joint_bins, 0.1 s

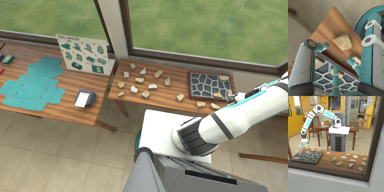R joints 53 49 98 1 32 -134, 392 -435 67, 1 0 -100, 16 99 0, 68, tips 0 -43 146, 107 -35 134, 25 34 147, -24 34 146, -111 -36 131. Torso joints 753. Base. Camera -1 194 895, 38 7 -92, 17 -98 0

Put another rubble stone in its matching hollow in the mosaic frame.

130 128 132 127 124 128 112 128 128 128 129 128 127 128 128 128 128 128 128 128 128 128 128 128 128 128
